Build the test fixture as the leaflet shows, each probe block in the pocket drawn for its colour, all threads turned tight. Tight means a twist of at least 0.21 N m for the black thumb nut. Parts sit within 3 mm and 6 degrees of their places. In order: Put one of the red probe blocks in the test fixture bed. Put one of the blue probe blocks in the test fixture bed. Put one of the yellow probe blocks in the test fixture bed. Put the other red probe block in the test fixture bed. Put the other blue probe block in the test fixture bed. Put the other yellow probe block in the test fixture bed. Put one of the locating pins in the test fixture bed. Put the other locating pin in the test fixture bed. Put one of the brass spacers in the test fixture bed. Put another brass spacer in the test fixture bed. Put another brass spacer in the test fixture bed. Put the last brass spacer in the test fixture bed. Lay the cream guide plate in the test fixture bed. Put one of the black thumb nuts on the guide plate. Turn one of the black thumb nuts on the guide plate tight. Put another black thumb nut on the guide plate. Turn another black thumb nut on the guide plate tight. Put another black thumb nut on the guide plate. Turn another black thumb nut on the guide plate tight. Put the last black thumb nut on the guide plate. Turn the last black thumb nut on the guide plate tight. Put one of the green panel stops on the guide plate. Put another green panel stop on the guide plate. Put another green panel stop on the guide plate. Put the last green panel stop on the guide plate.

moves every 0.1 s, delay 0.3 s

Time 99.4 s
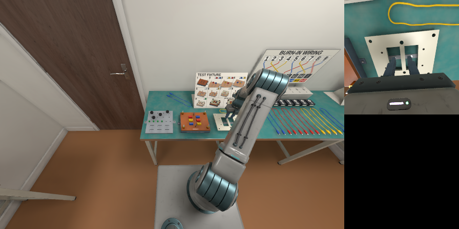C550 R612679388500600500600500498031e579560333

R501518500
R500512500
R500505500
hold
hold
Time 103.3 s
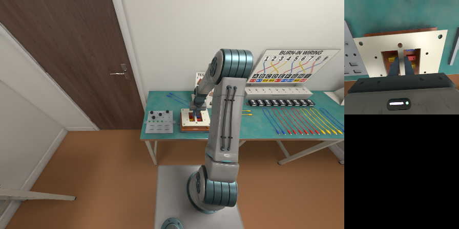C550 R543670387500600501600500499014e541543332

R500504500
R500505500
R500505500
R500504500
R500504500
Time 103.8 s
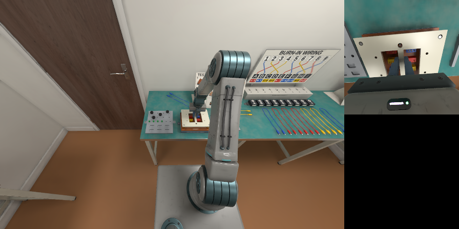C550 R543673388500600501600500499014e541545334

R500505500
R500504500
hold
hold
R500499500
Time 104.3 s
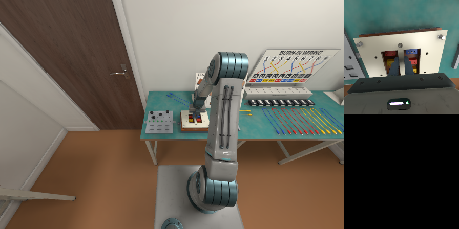C550 R543676388500600501600500499014e541546335

hold
hold
hold
R500500500500500500511
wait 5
R500493500
R498485500
R491476503500501500500
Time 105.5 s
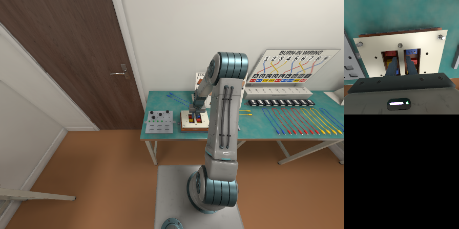C550 R543676388500600501600500499025e541546335

R480471508
R467477515500502500500
R456487520500503500516
R451498523500503500500
R450503522500503500500
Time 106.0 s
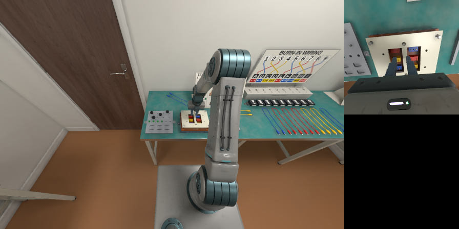C550 R537665390500600501600500498025e536541331

R451507522500503500500
R451511522500503500500
R452516522
R454519520500502500500
R460523518501502501500
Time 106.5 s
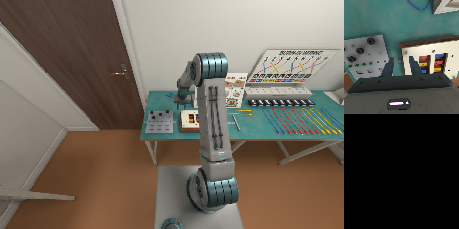C550 R512665402501600501600500492041e521550338

R467526515501502501500
R479523510
R490518505
R497509501
R500503500
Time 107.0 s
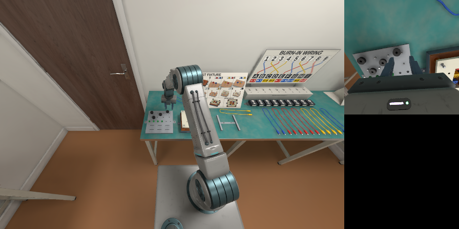C550 R491677412500600501599500488041e510565346

hold
hold
R501505500500501500500
R501510499
R501512499500501500500
R501510500
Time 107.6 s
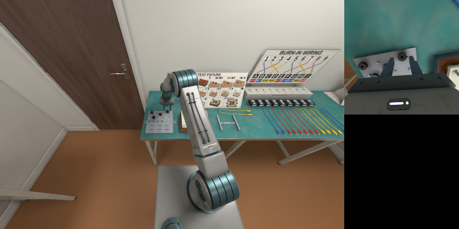C550 R489681413500600501599500488041e509567347

R500506500
R500502500
hold
R500500500500500500477
hold
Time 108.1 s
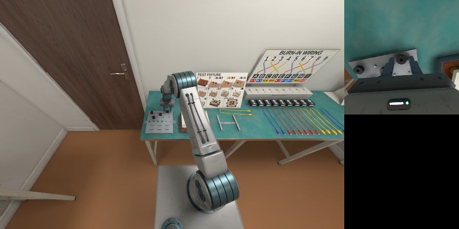C550 R489686413500600501599500487041e509570348

hold
hold
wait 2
R501493500
R502485500
R507474497500499500500
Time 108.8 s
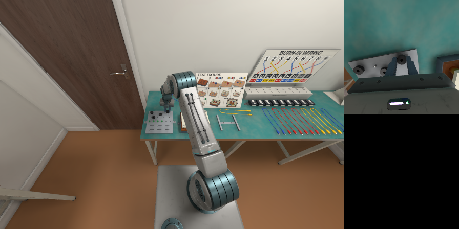C550 R489686413500600501599500487026e509570348

R515467494
R526465491500497500500
R536469488499496500500
R542475485499496500500
R544481484500495499500
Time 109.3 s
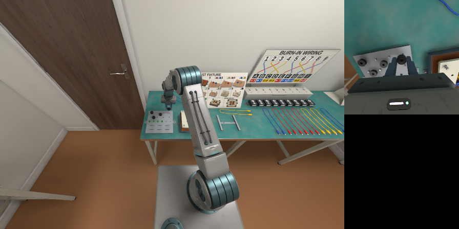C550 R498670410500600502600500490026e514559343

R542489485500495499500
R537497488499496500500
R526505492
R514509495500499500500
R504507498
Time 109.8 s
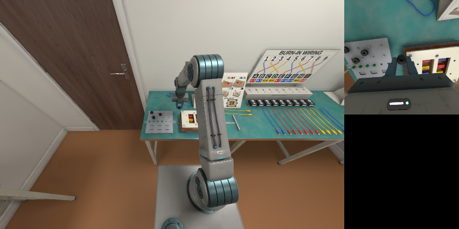C550 R517664403500600501600500498026e527547336

hold
hold
hold
R500501500
R500503500
R500504500499500500500
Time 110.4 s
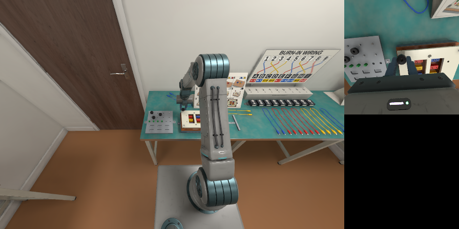C550 R521666401500600501600500499026e528548337

R500505500
R500505500
R500504500
R500504500
R500504500
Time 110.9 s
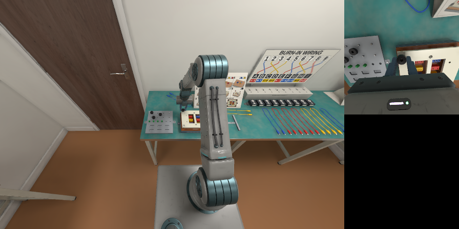C550 R521669401500600500600500499026e528549338

R500503500
hold
R500501500
hold
hold
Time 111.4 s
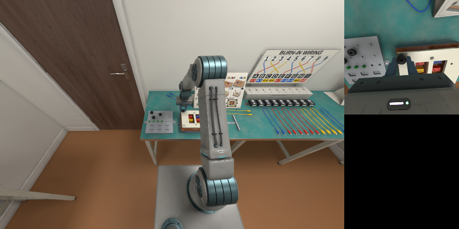C550 R521670401500600500600500499026e528550339

R500501500500513500500
R500501500500527500500
R500501500500539500500
R500501500500547500500
R500501500500552499500
R500501500500553500500
R500501500500552500500
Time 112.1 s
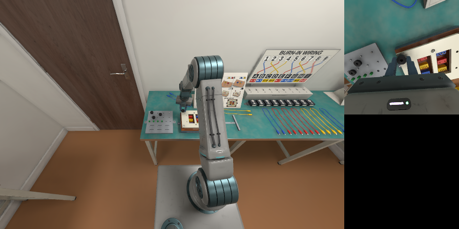C550 R521670401500600500590500457026e523550338

R500501500500552500500
R500501500500552500500
R500501500500552499500
R500501500500552499500
R500501500500552500490
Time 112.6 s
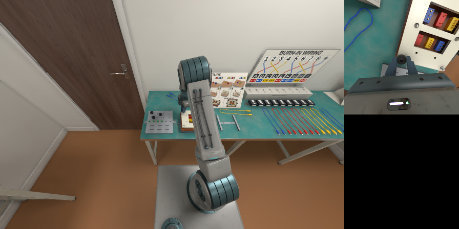C550 R521670401499600500516501401026e513552337

R500501500500552500500
R500501500500552500500
R500501501500551500500
R500501501500550500500
R500501501500543500500
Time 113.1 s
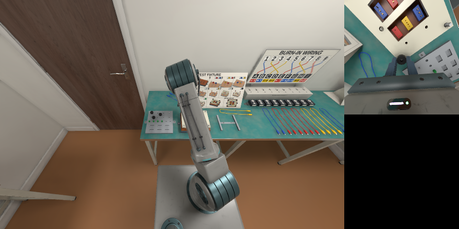C550 R521670401500600501428500430025e503555336

R500501501500534500511
R500501501500519500500
R500501500
R500500500500501500500
R500500500500498500500
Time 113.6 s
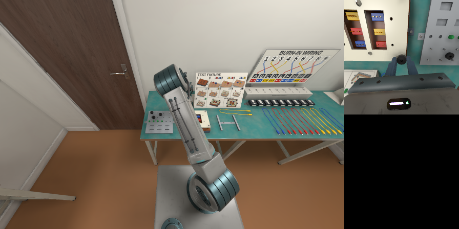C550 R521670401500600501400500499036e496558335

R500500500500486500500
R500500500500472500500
R501499499500458500500
R500499499500449500500
R500500500500445500500
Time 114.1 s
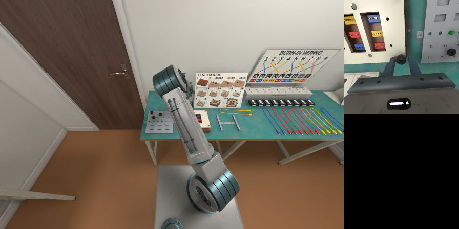C550 R521671401500600501402500481036e497557336

R500500500500444500500
R501499500500444500500
R501500500500444500500
R500500500500444500500
R500500500500444500500
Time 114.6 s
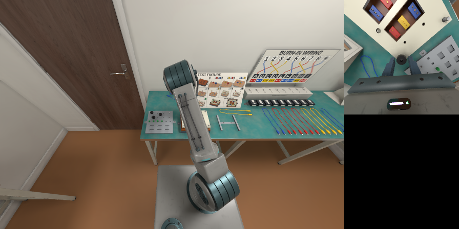C550 R521671401500600501453501412036e508553336

R500500499499445500500
R500500500499445500500
R500499500500444501500
R500499500500444501500
R501500500500444500500
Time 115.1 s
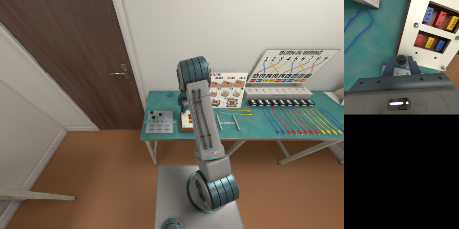C550 R521671401501600500560500420036e518551338

R500501500500444500500
R500500500500445500500
R501499500500445500500
R500500500500444500500
R500501500500444500500
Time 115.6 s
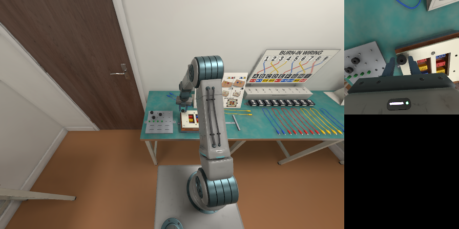C550 R521671401501600500599499510036e529550339

R500500500500444500500
R500500500500444500500
R500500500500444500500
R501500500499445500500
R501500499499445500500
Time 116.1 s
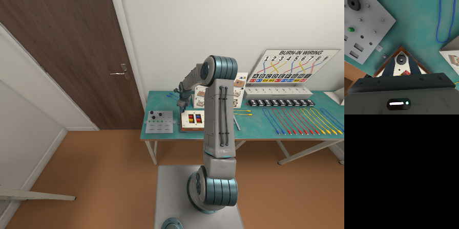C550 R521671401501600501542499591036e540552340

R500500500500444501500
R500499500500444501500
R500500500500444500500
R500500500500444500500
R500500500500446500500
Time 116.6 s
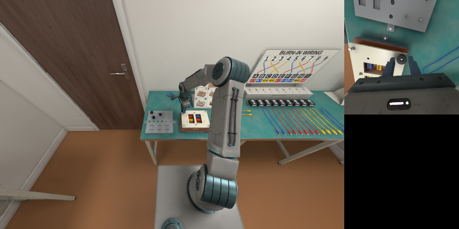C550 R521670401500600501452500588036e551555341

R501500500500454500500
R500500500500464501500
R499500500500479501500
hold
hold
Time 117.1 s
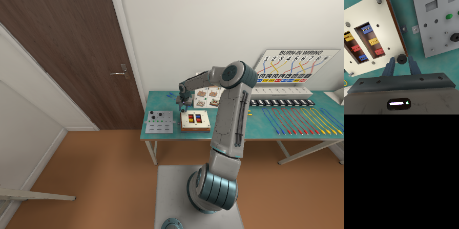C550 R521671401500600501400500508036e559560342

R500500500500501500479
hold
hold
hold
hold
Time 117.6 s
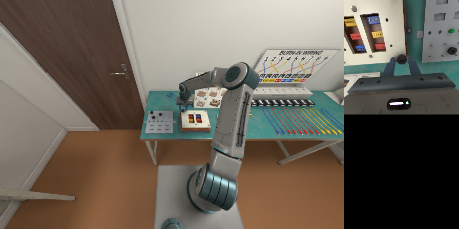C550 R521670401500600501400500502025e560560342

hold
R501500499500514500500
R501500499500529500500e493496499
R500500499500542499500
R500500499500551499500
R500500499500555500500
R500500499500556500500
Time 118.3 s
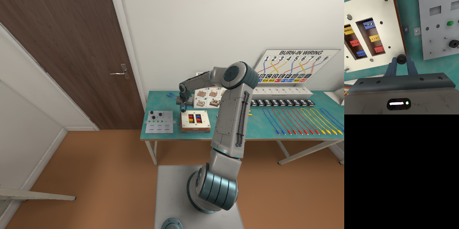C550 R521670401500600501407499538025e557558342

R500501500500556500500
R500501500500556500500
R500501500500556500500
R500501500499556500500
R500501500499556500500
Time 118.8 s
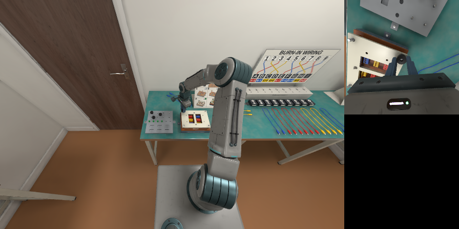C550 R521670402500600501484499599025e546553341

R500501500499556500500
R500501500500556500500
R500501500500556500500
R500501501500556500500
R500501501500556500500
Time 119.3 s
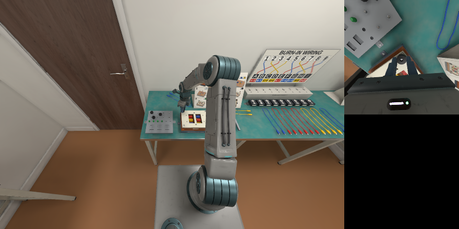C550 R521670401500600501570499571025e535550339

R500501501500556500500
R500501501500556500500
R500501501500555500500
R500501501500555500500
R500501501500556500500
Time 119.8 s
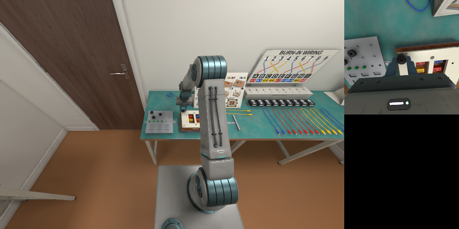C550 R521670401500600501597500476025e525550338

R501501501499556500500
R501501501499556500500
R501501500500556499500
R501501500500556499500
R501501500500556500500
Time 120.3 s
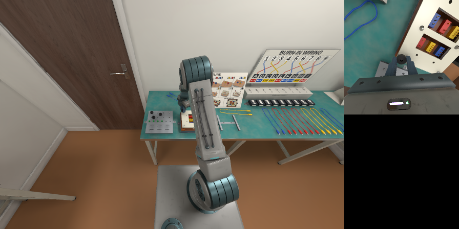C550 R521670401499600500520501402025e514551337

R501501500500556500500
R501501500499556500500
R500501500499556500500
R500501500499554500500
R500501500500546500500
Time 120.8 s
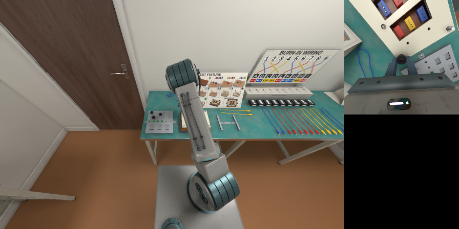C550 R521670401500600501426500433025e503555336

R500501500500536500511
R500501500500521500500
hold
hold
R500500499500497500500
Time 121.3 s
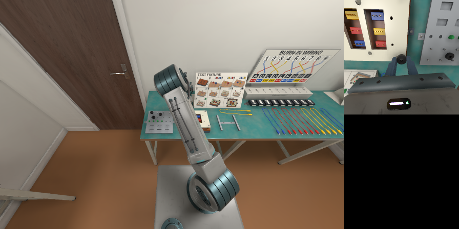C550 R521671401500600501400500499036e496559335

R500500500500486500500
R501500500500472500500
R501500500500458500500
R500499500500449500500
R500499500500445500500
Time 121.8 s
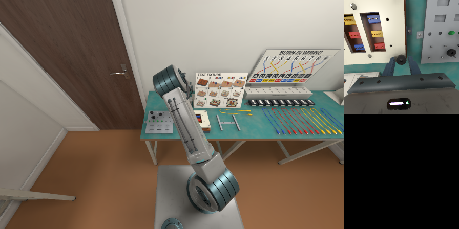C550 R521671401500600501402500481036e498558336

R500500500500444500500
R500500500500444500500
R500500500500444500500
R500500500500444500500
R500499500500445501500
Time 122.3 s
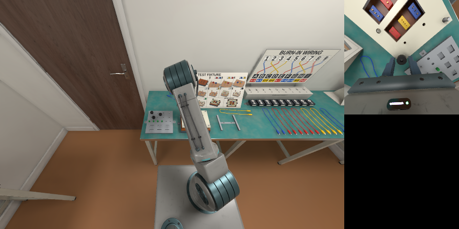C550 R521671401500600500453500412036e507553337

R500499499500445501500
R501500500500444500500
R501500500500444500500
R500500500500444500500
R500500500500444500500
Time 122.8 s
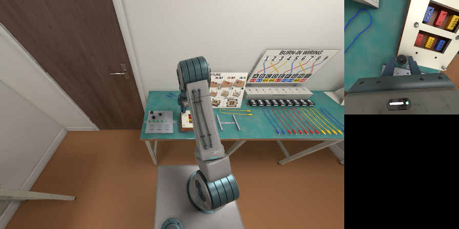C550 R521671401500600500551500414036e518551338

R500500500500444500500
R500500500500445500500
R500500499500445500500
R500500499500444500500
R501500500499444500500
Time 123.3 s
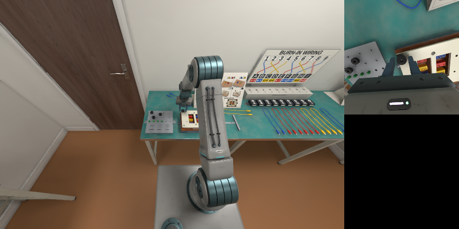C550 R521671401501600501599499511036e529550339

R501500500499444500500
R500500500500445500500
R500500500500445501500
R500500500500444501500
R500500500500444500500
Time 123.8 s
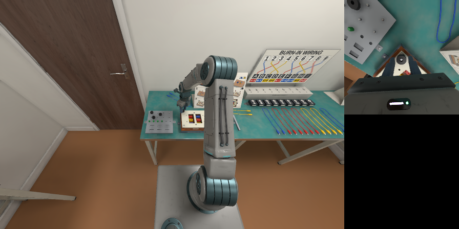C550 R521671401501600501542499591036e539552340

R500500500500444500500
R500500500500444500500
R501500500500444500500
R500500500500445500500
R499500500500446501500e523511503
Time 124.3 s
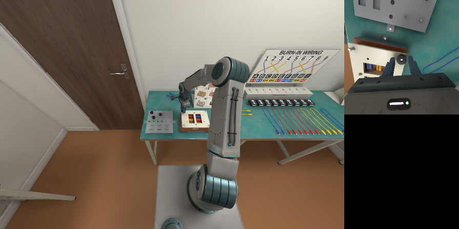C550 R521671401500600501443500582036e550555341

R500500500500453501500
R501500500500464500500
R500500500500480500500
R499500500500493500500
hold
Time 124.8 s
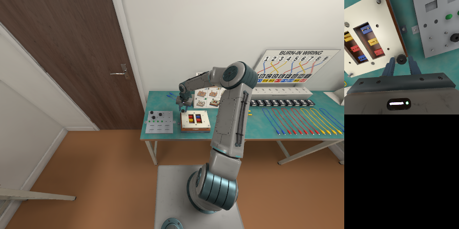C550 R521671401500600501401500513036e560560342

R500500500500500500479
hold
hold
hold
hold
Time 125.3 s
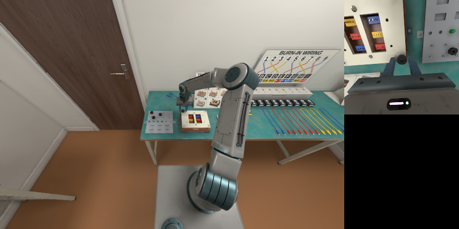C550 R521671401500600501400500501026e561561342

hold
R501500500500514500500
R501500500500530500500
R501500500500543500500
R500500500500551500500
R500500500500555500500
R500500500500556499500
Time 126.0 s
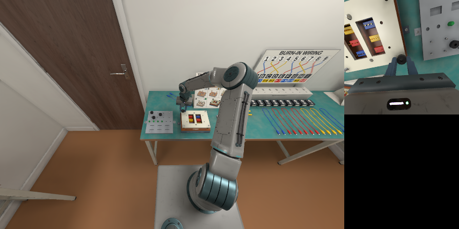C550 R521671401500600501404500529026e557559342

R500500500500556499500
R500500500500556499500
R500500500500556500500
R500500500500556500500
R500500500500556500500
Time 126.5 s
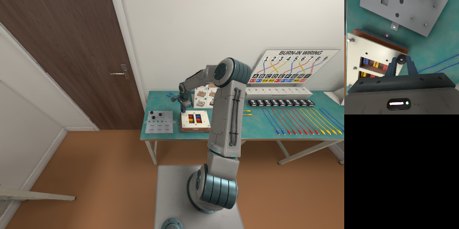C550 R521671401500600501485499599026e546554341

R500500500500556499500
R500500500500556499500
R500500500500556500500
R500500500500555500500
R500500501500555500500
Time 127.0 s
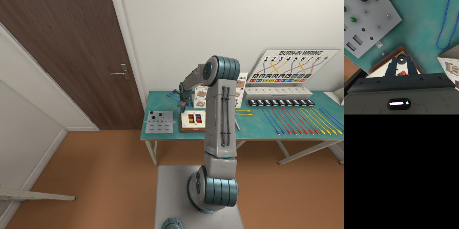C550 R521671401500600500570499571026e535551340

R500500501500556500500
R500500501500556500500
R500501501500556500500
R500501501500556499500
R500501501500556499500
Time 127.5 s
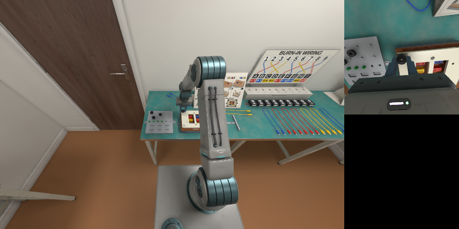C550 R521671401500600500597500477026e524551339

R501501500500556500500
R501501500500556500500
R501501500500556500500
R500501500499555499500
R500501500499555499500
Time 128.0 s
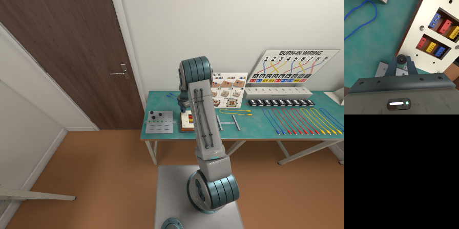C550 R521671401499600501519501402026e514552338

R500501500500556500500
R500501500500556500500
R500501500500556500500
R500501500500554500500
R500501500500547500500
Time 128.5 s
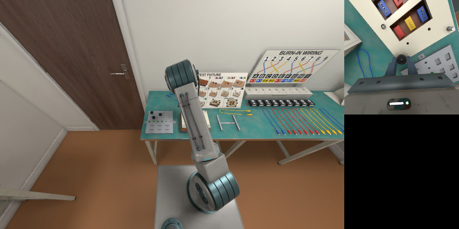C550 R521671401500600501433500426026e502555336

R500501500500536500510
R500501500500520500500
R500500500500507500500
hold
R500500500500498500500
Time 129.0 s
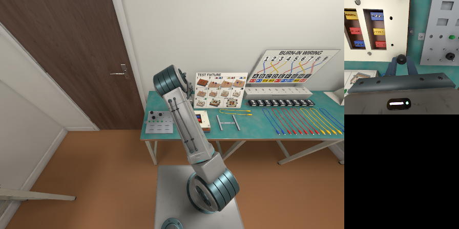C550 R521672401500600501400500500036e495559336

R500500500500486500500
R501500500500472500500
R501500500500458500500
R500500499500448500500
R500499500500444500500
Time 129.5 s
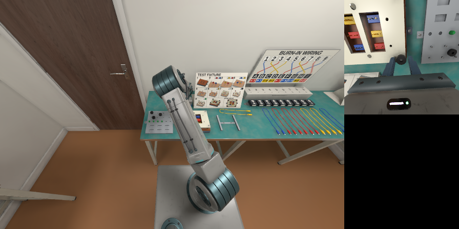C550 R521671401500600501401500488036e497558336

R501499500500444500500
R500500500500444500500
R500500500500444500500
R500500500500444500500
R500500500500444500500
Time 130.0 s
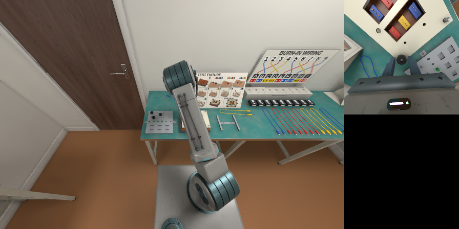C550 R521671401500600501463501407036e507554337

R500500499499444500500
R500500499499444500500
R501499500500444501500
R501499500500443501500
R501500500500443500500
